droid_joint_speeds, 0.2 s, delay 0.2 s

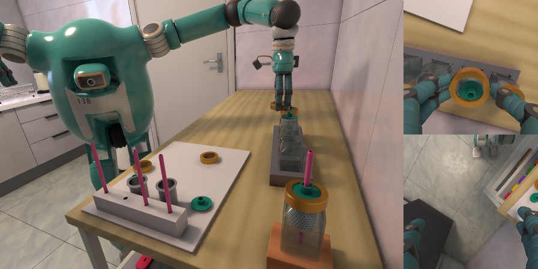R joints 133 75 -99 115 120 -84 -29, 395 -193 302, 0 0 -100, 0 100 0, 126, tips 0 -75 146, 12 74 147, -12 74 147. L joints 71 101 -68 87 -75 80 159, 413 556 159, 0 0 -100, -92 40 0, 48, tips 0 33 145, 12 -32 146, -12 -33 146. Torso joints 466. Base. Camera 981 178 337, -90 20 -38, 25 96 -8

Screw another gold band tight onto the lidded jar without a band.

[0.00, 0.00, 0.00, 0.00, 0.00, 0.00, 0.00, 0.00, 0.000, 0.000, 0.000, 0.000, 0.000, 0.000, 0.000, 0.000, 0.000, -0.04, -0.04, -0.01, -0.11, 0.01, -0.03, -0.02, 0.74, 0.000, 0.000, 0.000, 0.000, 0.000, 0.000, 0.000, 0.000, 0.000, 0.000, 0.000, 0.000, 0.00]
